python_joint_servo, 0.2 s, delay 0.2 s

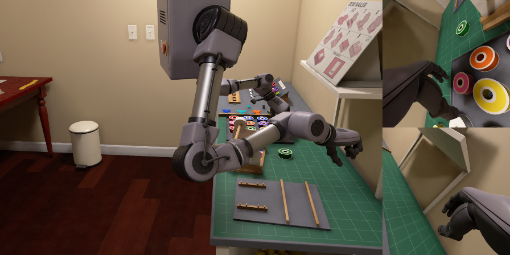R joints -27 27 134 13 -42 6, 410 -310 217, 42 0 -91, 88 25 41, 30, tips 15 24 124, 22 69 125, 5 69 126, -11 40 66, -27 38 59. L joints 18 22 76 55 -68 -91, 561 358 64, 37 11 -92, -29 96 0, 73, tips 15 -3 124, 25 -91 125, 5 -91 125, -11 -40 66, -27 -38 59. Torso joints 521. Base. Camera -234 -1056 670, 20 90 -38, 98 -22 0
right.servo_j([-0.473, 0.477, 2.341, 0.226, -0.739, 0.109])
right.gripper.move(0.030)
right.move_thumb(0.015, 0.024, 0.124)
right.move_index(0.022, 0.069, 0.125)
right.move_middle(0.005, 0.069, 0.126)
right.move_ring(-0.011, 0.040, 0.066)
right.move_little(-0.027, 0.038, 0.059)
left.servo_j([0.307, 0.380, 1.328, 0.966, -1.194, -1.592])
left.gripper.move(0.073)
left.move_thumb(0.015, -0.003, 0.124)
left.move_index(0.025, -0.091, 0.125)
left.move_middle(0.005, -0.091, 0.125)
left.move_ring(-0.011, -0.040, 0.066)
left.move_little(-0.027, -0.038, 0.059)
torso.move(0.521)
base.move(0.000, 0.000, 0.000)

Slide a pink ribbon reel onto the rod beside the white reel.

right.move_thumb(0.015, 0.024, 0.125)
right.move_index(0.023, 0.069, 0.125)
right.move_ring(-0.012, 0.040, 0.065)
left.servo_j([0.309, 0.383, 1.329, 0.996, -1.236, -1.652])
left.move_index(0.025, -0.090, 0.125)
